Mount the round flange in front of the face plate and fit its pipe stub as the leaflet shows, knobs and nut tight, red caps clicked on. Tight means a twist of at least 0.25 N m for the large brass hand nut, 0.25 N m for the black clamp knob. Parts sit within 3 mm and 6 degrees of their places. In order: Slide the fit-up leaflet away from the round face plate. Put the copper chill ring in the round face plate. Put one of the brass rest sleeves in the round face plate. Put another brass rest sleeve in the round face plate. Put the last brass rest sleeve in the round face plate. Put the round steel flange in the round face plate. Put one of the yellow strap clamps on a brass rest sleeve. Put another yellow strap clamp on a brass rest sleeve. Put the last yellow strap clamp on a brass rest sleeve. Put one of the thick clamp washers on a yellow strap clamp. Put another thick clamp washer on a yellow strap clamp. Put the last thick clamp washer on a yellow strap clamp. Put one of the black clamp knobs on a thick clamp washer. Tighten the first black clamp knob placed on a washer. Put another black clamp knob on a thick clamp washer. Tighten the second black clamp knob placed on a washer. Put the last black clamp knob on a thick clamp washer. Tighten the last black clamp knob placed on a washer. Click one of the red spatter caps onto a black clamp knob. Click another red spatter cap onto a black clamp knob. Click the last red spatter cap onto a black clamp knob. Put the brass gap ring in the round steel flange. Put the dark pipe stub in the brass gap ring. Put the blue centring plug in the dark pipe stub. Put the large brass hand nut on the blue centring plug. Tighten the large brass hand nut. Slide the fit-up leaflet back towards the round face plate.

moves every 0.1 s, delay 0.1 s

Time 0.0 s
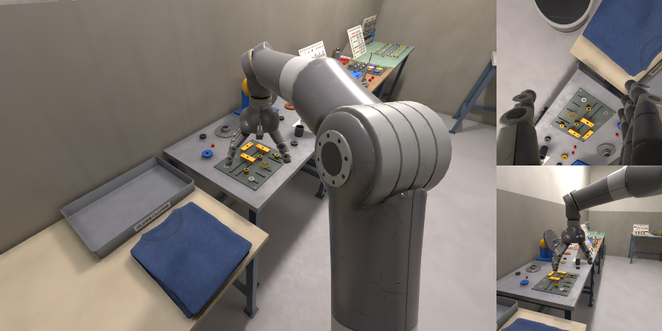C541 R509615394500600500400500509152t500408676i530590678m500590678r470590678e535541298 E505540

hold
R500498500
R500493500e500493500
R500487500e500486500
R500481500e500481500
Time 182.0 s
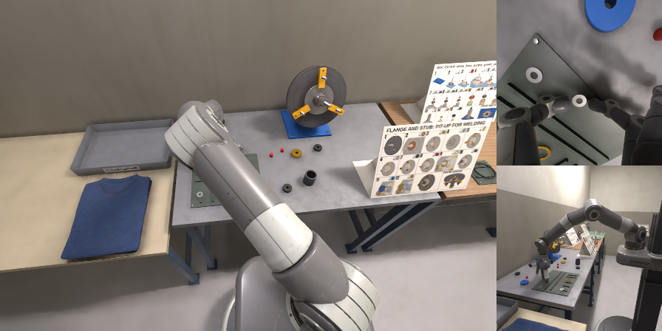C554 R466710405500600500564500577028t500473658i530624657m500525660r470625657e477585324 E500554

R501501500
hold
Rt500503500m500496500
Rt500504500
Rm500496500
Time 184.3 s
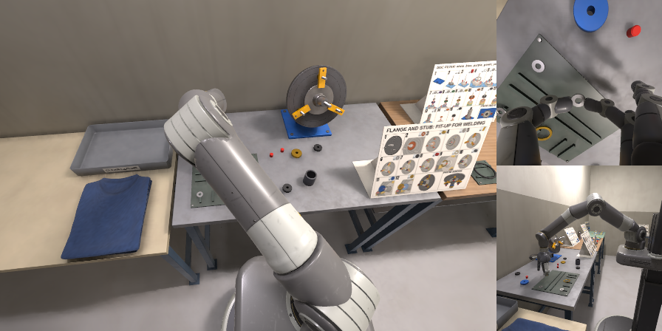C554 R473694407500600501568499574017t500477658i530599675m500518660r470600674e481575321 E500554

R534463510502507501500r500495502
R536464511503508500500i500499500r500496502
R536465511504509500500e512481493
R535465512505509501500t500505498i500498501e512482493
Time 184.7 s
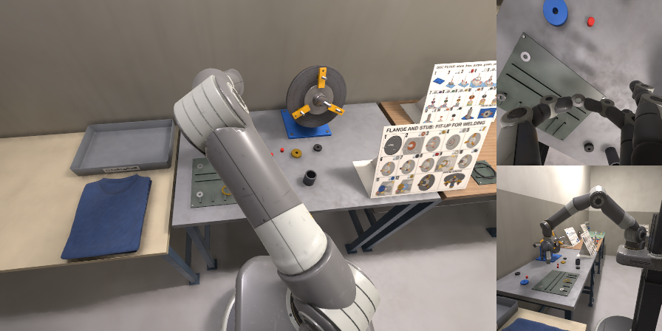C554 R488678412499600506576496565017t500477658i530597676m500518660r470595676e488565319 E500554

R535466512506509502500
R537466512507510502500
R537467512508511502500
R537467512509511502500
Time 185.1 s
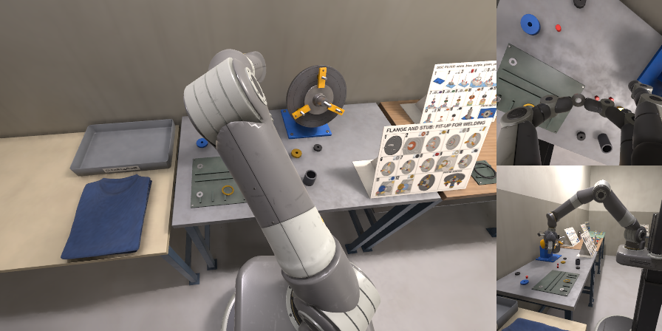C554 R504663418498598517585493552017t500477658i530595676m500518660r470594676e495556315 E500554

R537467512510511503500
R538468512511511504500
R539470511512511505500
R540471511514511506500
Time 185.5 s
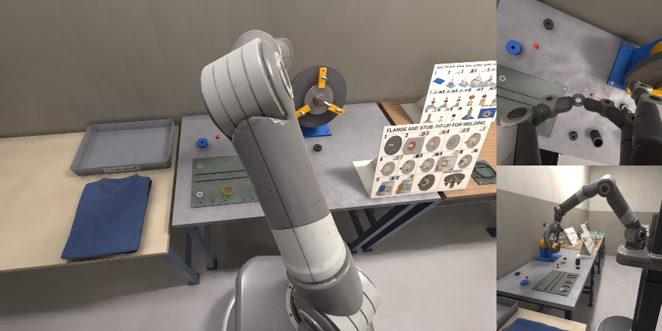C554 R521648423496594534593492535017t500477658i530595676m500518660r470594676e503547310 E500554

R541472512515511507500e522482487
R542474511515511507500
R543477511516511508500
R543479511517510509500
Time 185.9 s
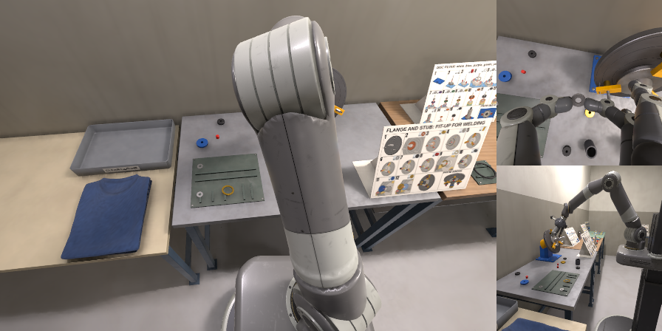C554 R540637429493583556598497517017t500477658i530595676m500518660r470594677e515540305 E500554

R542483510517509509500
R538487509516508509500
R535491509514507508500
R535494509514505508500e521500506
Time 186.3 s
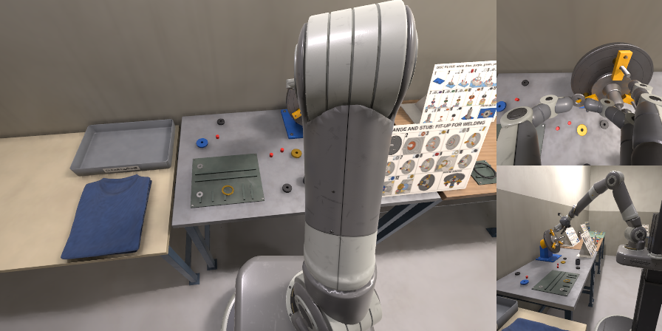C554 R557630434491567574600508505017t500477658i530595676m500518660r470594677e530536304 E500554

R535496509514505508500
R535498512514505508500
R535501515514504508500
R530505517511503507500
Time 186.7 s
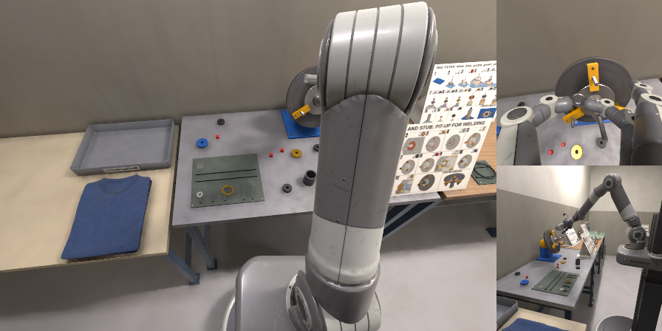C554 R572629440490549586598520501017t500477658i530595676m500518660r470594677e536539311 E500554

R520507518508502505500
R508507515505501502500
R501506512
R499504507
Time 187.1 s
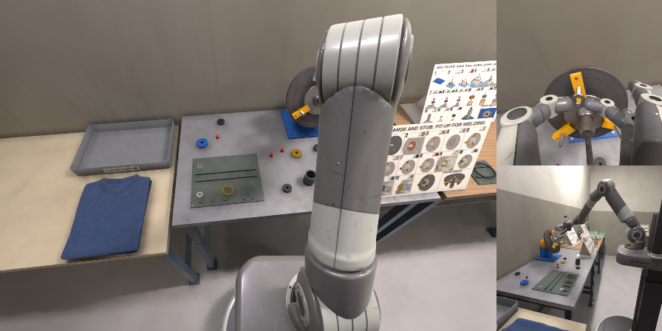C554 R578632446489542590597524500017t500477658i530595676m500518660r470594677e538545319 E500554

R499501503
hold
hold
hold
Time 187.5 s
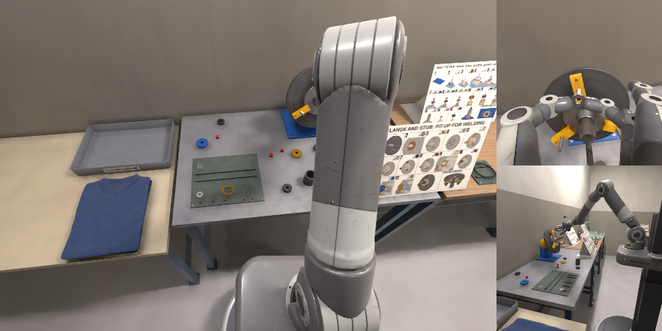C554 R578632447489542590597524500017t500477658i530595676m500518660r470594677e537546320 E500554

hold
R500501500
R500502500
R500503501
R500503503
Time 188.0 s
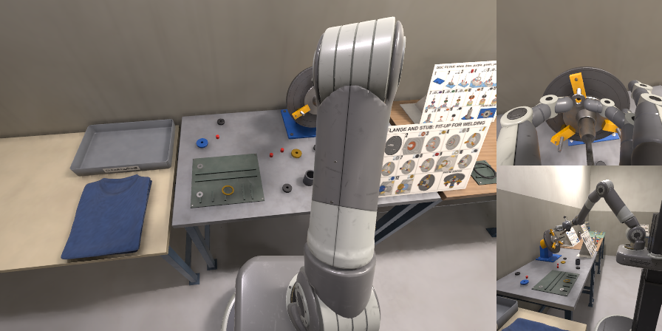C554 R578633447489542590597524500017t500477658i530595676m500518660r470594677e537546321 E500554

R500502505
R499502505
R499503505
R499502505
